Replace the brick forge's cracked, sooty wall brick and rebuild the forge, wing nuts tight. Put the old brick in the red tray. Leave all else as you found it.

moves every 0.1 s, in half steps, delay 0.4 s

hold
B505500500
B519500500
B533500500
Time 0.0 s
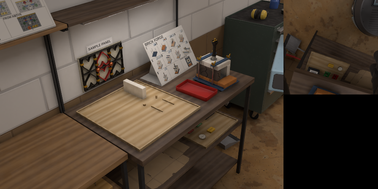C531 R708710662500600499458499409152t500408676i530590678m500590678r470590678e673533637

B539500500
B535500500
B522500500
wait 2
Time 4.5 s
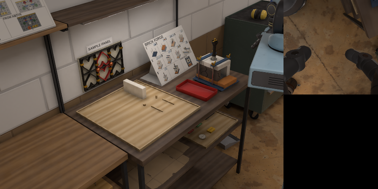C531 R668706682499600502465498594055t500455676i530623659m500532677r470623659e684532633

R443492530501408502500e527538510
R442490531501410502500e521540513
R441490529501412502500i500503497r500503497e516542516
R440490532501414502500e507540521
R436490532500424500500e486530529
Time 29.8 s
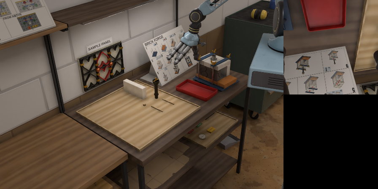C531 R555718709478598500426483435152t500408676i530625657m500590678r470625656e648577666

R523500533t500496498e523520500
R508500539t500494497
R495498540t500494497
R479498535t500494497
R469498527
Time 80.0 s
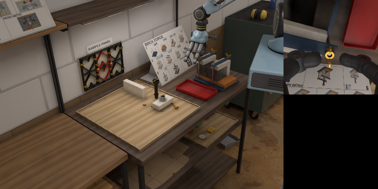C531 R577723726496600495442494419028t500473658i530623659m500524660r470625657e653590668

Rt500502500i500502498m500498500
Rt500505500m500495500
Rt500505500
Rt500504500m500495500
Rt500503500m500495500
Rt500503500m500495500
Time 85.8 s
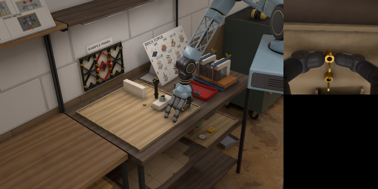C531 R541763636495600495430492429015t500478658i530606671m500516661r470604672e610602668

R500500500i500512490r500512491
R500498500i500505495
R500484500i500502498e507492500
R500464500t500500501i500504497
R503440505t500504500
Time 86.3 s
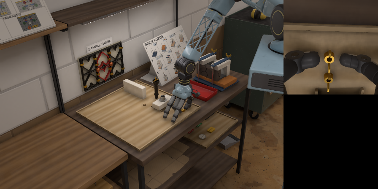C531 R541763636496600496430494428032t500470657i530619662m500525660r470618662e609602668

R507424512t500506500i500503497e521432497
R518422531e540430498
R533428557500502500500e554432497
R541444576e565446497
R548458583e570460497
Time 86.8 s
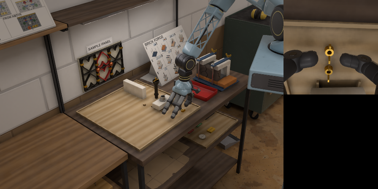C531 R541756636496600496430494428034t500468658i530624658m500525660r470625657e610595668

R551468589499502498500e572472498
R550472591499504498500e571482499
R552476590e568490498
R550474591500502500500e567494496
R552474590e563496494
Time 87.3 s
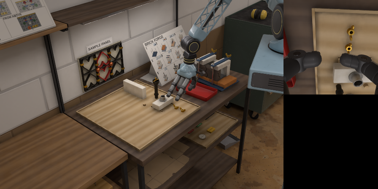C531 R550739652495600496430494429029t500473658i530625657m500525660r470625657e625579667

R552474590500502500500e559500494
R550474591500504500500e554502494
R550474591e550506495
R551476589502502499500e547508494
R551476589502502499500e543512494
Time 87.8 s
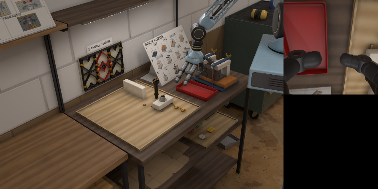C531 R564731677496600496429494430029t500473658i530625657m500525660r470625657e644576666

R551476589e536514495
R549474590502502499500e532514496
R550474591502504499500
R550474591
R551474589
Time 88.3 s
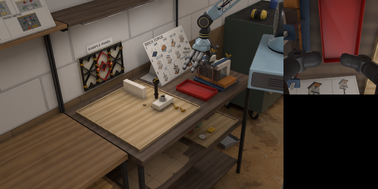C531 R578724702496600495427494432029t500473658i530625657m500525660r470625657e658579665

R551474589500502500500e514524501
R551474589e510526501
R551480589502504499500e502530503
R543492579
R534506563
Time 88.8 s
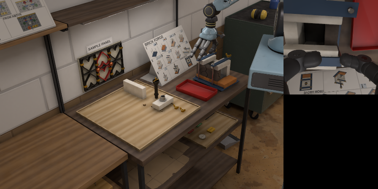C531 R591717727496600495426494433029t500473658i530625657m500525660r470625657e665583664

R519522537
R506528515
R499520503
hold
hold
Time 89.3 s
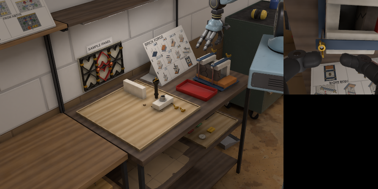C531 R604713749495600495425493435029t500473658i530625657m500525660r470625657e664592666

hold
R502502499500494500500
R502504499500488500500
R499508498500482500500
R499510498500478500500
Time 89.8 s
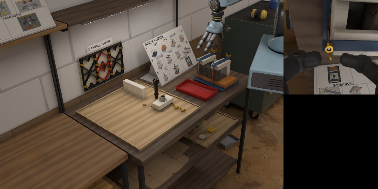C531 R605718751496600496424494435029t500473658i530625657m500525660r470625657e663596666

R499516498500482500500
R500520500500488500500e503520498
R500526500
R500528500
R499520498
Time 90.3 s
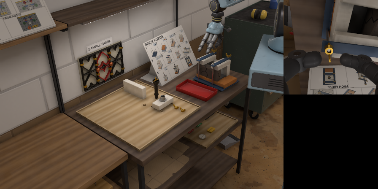C531 R605719750496600495433494426029t500473658i530625657m500525660r470625657e663597667

hold
hold
hold
hold
Rt500502500m500497500
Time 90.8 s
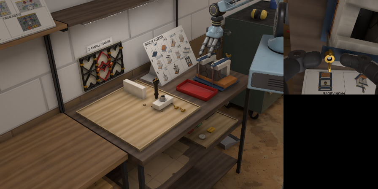C531 R605726750496600495438494422029t500473658i530625657m500525660r470625657e662603667

Rt500503500m500495500
hold
Rt500504499m500495500
Rt500504500m500495500
Rm500495500
Rt500503500m500495500
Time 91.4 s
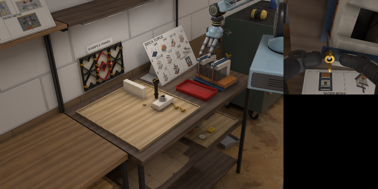C531 R605726750496600495437494422026t500474658i530625657m500523660r470625657e662602667

Rt500504500m500495500
Rt500500499m500499500
Rt500501498i500498502m500498498r500498502
Rt500502498i500493506m500496497r500493506
Ri500493506
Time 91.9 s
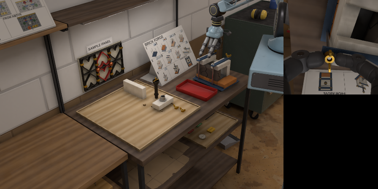C531 R605726750496600495437494422014t500478658i530625657m500516660r470625657e662602667

R500498500502496499500t500503499i500492506m500495498r500493506
R500496500502490499500i500492506r500492506
R500494500500484500500i500492506r500492506
R500492500500478500500i500492505r500493505
R499490498500472500500i500492505r500494504
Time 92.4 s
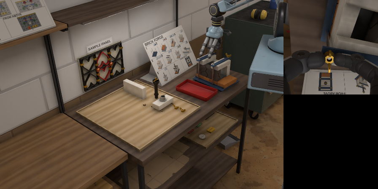C531 R605726750496600495438494422012t500479658i530619662m500515659r470619662e662602667

R499484498500468500500i500492505r500495503
R500480500500472500500i500492505
R500478500500480500500r500496502e508496498
R496474493500488500500r500496502
R489464485
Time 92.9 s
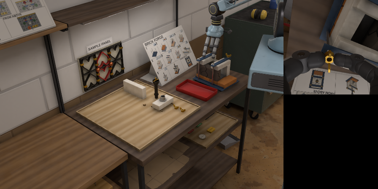C531 R605724750498600495455494411012t500479658i530607670m500514659r470609669e662602667

R475466468500502500500i500499500r500496502
R458482443498506501500
R447502427498508501500e504470495
R440514419500508500500e499478498
R438520416498508501500e493482500
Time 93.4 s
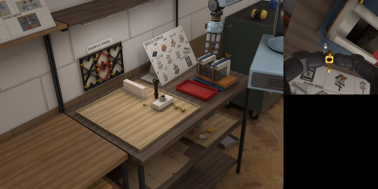C531 R603716748498600495467495406012t500479658i530601674m500514659r470604672e664597666

R438522416498508501500e482478501
R440522415498508501500e479484503
R437522414498508501500e474484503
R438522416500508500500e468486504
R438522416500508500500e462488506
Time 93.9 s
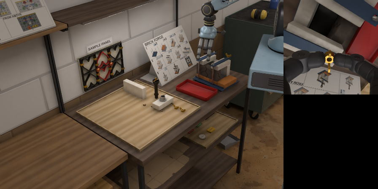C531 R588718728498600495460495408012t500479658i530600674m500514659r470601673e664589665

R437522414498508501500e462492506
R438522416498508501500e457494506
R440522415498508501500e448496506
R438522416498508501500e446496506
R438522416498508501500e443498505
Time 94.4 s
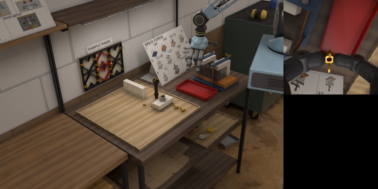C531 R571724704497600496453495412012t500479658i530600674m500514659r470601673e656584666

R440522415500508500500e440502504
R439522413500508500500e435504503
R437522414498508501500e432506502
R438522416498508501500e428508500
R438522416500508500500e427510498
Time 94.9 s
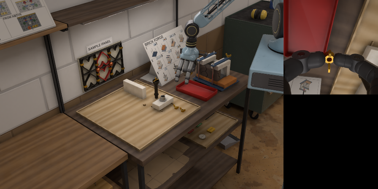C531 R555731681497600495446494416012t500479658i530600674m500514659r470601673e641582668

R438522416500510500500e426514496
R440522415500508500500e424512493
R440522415498508501500e423520491
R438524416498508501500e424520488
R439526417500508500500e423528486
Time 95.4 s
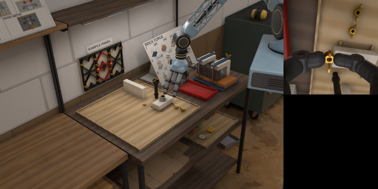C531 R538737658497600496439494421012t500479658i530600674m500514659r470601673e622584668

R443530420500508500500e424534484
R449540430500506500500e431540484
R461554444500504500500e441550485
R473560465499504503500e456552488
R489560485e475550493
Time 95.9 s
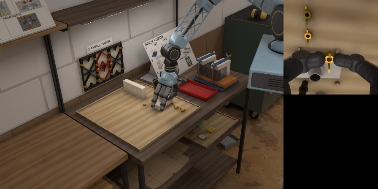C531 R521744635497600496433494426012t500479658i530600674m500514659r470601673e600589665

R499552498
R503538501
R500522500e498522501
Re503510501
hold
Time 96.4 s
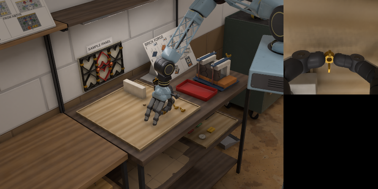C531 R514759624496600496430494429012t500479658i530600674m500514659r470601673e586602661

hold
hold
Rt500502499i500499500m500498499
Rt500499500i500501500m500499500r500501500
Ri500500501m500501500r500501500
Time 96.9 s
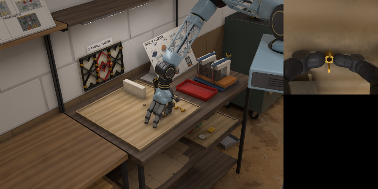C531 R514763624494600494430492429012t500479658i530601673m500514659r470602673e586607661

Rt500499500i500500501r500499500
Rt500499500i500499501m500501500r500499500
Rt500498500i500501499m500502500
Rt500495500m500505500
Rt500494500i500505497m500508500r500506496
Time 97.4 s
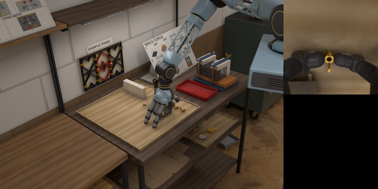C531 R514763624494600494430492429014t500478658i530604672m500515660r470604672e586607661

Rt500496500i500508495m500507500r500508495
Ri500510493m500505500r500517489
Ri500517487r500518487
Rr500512491
R501490502t500499501i500509493
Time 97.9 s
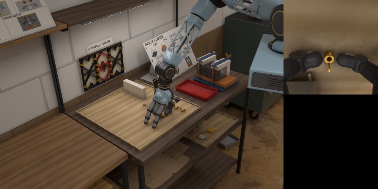C531 R514763624495600495430492429024t500474658i530607670m500521660r470606670e586607661

R500472500
R500448500i500501499r500501499e511460503
R503426501t500501500e518442503
R511412512e531430505
R528408525e548422507
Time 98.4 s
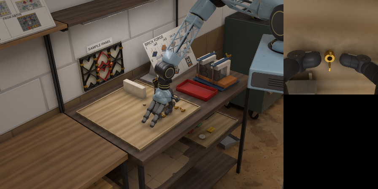C531 R514762624495600496430494429029t500472658i530624657m500524660r470624658e585606661

R545416543r500502498e569428511
R561432558e584440514
R571450568499502498500e588452512
R577464571e588460509
R579476574499502498500e587470508
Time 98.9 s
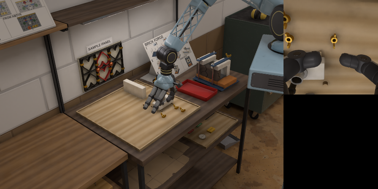C531 R519738630495600496430494429028t500473658i530625657m500524660r470623659e597585663

R580482576r500503497e586478506
R581486578500502500500e587482503
R580486576502504499500e583488501
R581488573e581488497
R580488576e580490496
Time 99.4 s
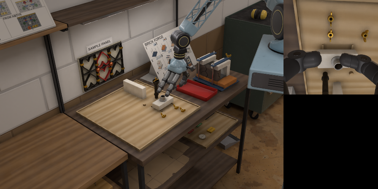C531 R538729647495600496429494429028t500473658i530625657m500524660r470623659e616576665

R581488578500502500500e581492493
R581486578e577494490
R579486574500502500500e572498489
R578486575e569500488
R580488576499504498500e566504487
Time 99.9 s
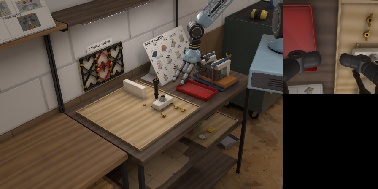C531 R560725668495600496428494431028t500473658i530625657m500524660r470622659e640572665

R583488577e564506487
R580488576502502499500e561508486
R579486574e558510485
R579488574502502499500e552512486
R580488576e548514487
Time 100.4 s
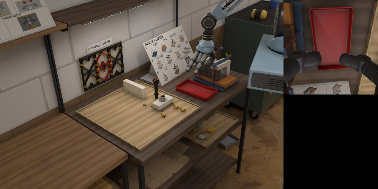C531 R582722689495600495427493432028t500473658i530625657m500524660r470622659e661572662

R580488576500502500500e543514487
R580486576e540518489
R576488572502502499500e534522492
R569492564502504499500
R555498552
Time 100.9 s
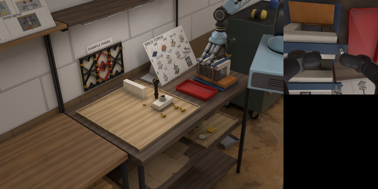C531 R604718710495600496426494433028t500473658i530625657m500524660r470622659e676575658

R536506535
R520510519
R507506508
hold
hold
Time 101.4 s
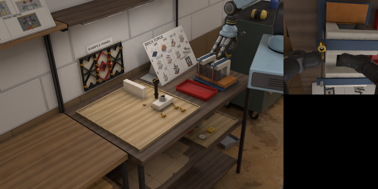C531 R622716727495600496424493435028t500473658i530625657m500524660r470622659e685581656

R499502498500496500500
R499506498500492500500
R500510500500488500500
R499512498500486500500
R499518498500490500500e502520503
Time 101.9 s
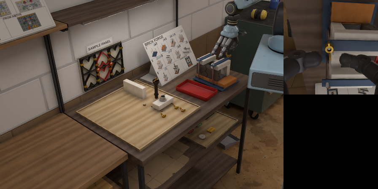C531 R623718729495600496425494434028t500473658i530625657m500524660r470622659e685582657

R499524498e500522504
R499528498500498500500e498518504
R500524500e496516505
R500514500e498512504
hold
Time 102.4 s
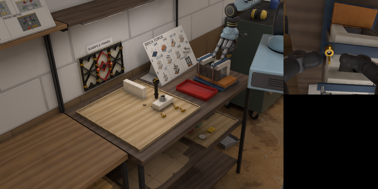C531 R623721729496600495431494427028t500473658i530625657m500524660r470622659e685586657

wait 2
Rt500504500m500497500r500502498
Rt500505500m500495500
hold
Rt500504500m500495500r500503497
Rt500503500m500495500
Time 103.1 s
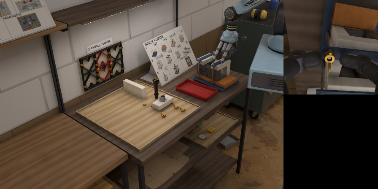C531 R623726729496600495432494427028t500473658i530625657m500524660r470622659e685589658

Rt500503500m500495500
Rt500500499m500495500
Rt500498499m500495500
Rt500501499i500499501m500498499r500503497
Rt500503499i500493506m500497498r500499500
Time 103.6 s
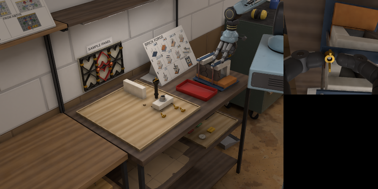C531 R623726729496600495432494427017t500478658i530625657m500518660r470621660e685589658

R500498500500498500500r500496503
R500496500500492500500t500505499i500493506m500496498r500495504
R500494500500484500500i500492506r500496503
R500492500502476499500i500492506
R499490498500472500500i500492506m500495498r500499500
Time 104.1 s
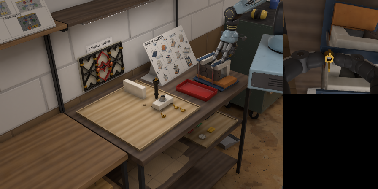C531 R623726729496600495432494427013t500479658i530620661m500514660r470616664e685589658

R499486498500470500500i500492505
R500482500500472500500e507498496
R500478500500478500500e507496496
R498470497500486500500i500496502r500505497e504484495
R494454494i500495502e505470493
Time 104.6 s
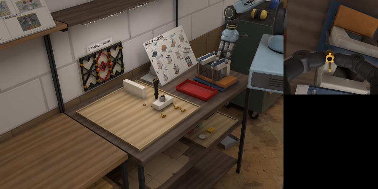C531 R623724729497600495448494415012t500480658i530611668m500515660r470608670e685589658

R482450480500502500500e502462492
R462460457i500496502e496460493
R444482438499506498500e486462496
R433502428499508498500e479472503
R430516422498508501500
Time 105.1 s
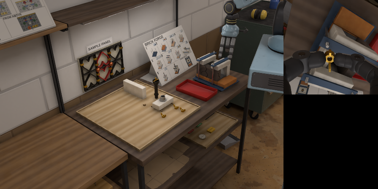C531 R622715728497600495461494408012t500480658i530602673m500515660r470608670e687585656

R429524421498506501500
R430526422498506501500e463490512
R429526423498508501500e464498514
R431526424500508500500e458498515
R430526422500506500500e450496517
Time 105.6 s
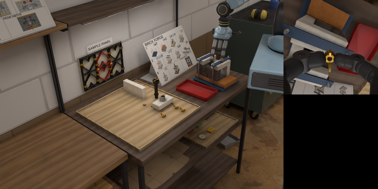C531 R606714710497600495455494411012t500480658i530600674m500515660r470610669e682576656

R430526422498506501500e445500517
R430526422498506501500e441502518
R431526424498508501500e443504517
R430526422500508500500e438508517
R430526422500506500500e431512516
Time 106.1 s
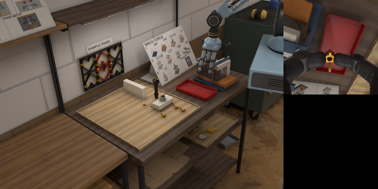C531 R587721689498600495449495414012t500480658i530600674m500515660r470610669e670574660

R430526422498506501500e430514515
R431526424498506501500e432518514
R432526421500506500500e426522512
R430526422500508500500e425524510
R430526422500508500500e422528508
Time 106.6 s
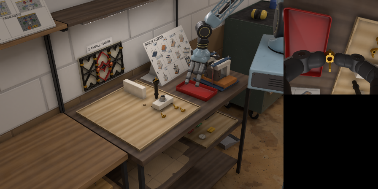C531 R566729665497600495443494418012t500480658i530600674m500515660r470610669e648576666

R430524422500506500500e422530505
R430526422499506503500e423534503
R430526422499508503500e421538499
R431526424500508500500e423542498
R432530426500506500500e424548495
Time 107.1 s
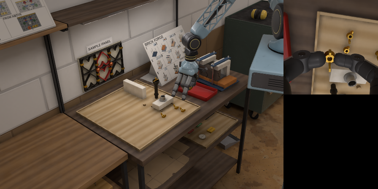C531 R549736646497600496437495422012t500480658i530600674m500515660r470610669e631581668

R434534429500506500500e423550491
R443544436500506500500e430552490
R455554450e440562488
R472562468501502502500
R489564485
